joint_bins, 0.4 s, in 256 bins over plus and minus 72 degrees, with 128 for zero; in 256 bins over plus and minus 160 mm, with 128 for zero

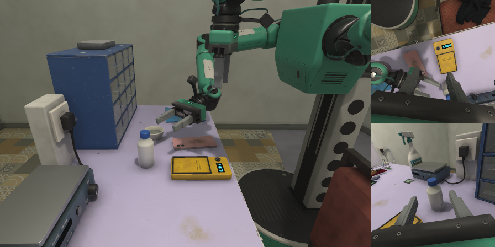R joints 82 -6 -113 80 -15 -44 -66, 639 292 107, 70 69 -17, 70 -71 0, 64. L joints -45 120 52 115 110 -84 -158, 497 334 249, -1 0 -100, 42 91 0, 54. Torso joints 544. Camera 618 888 375, -5 -91 -41, -100 4 3

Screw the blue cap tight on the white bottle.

132 131 127 136 130 124 128 148 128 128 128 128 128 128 128 126 129
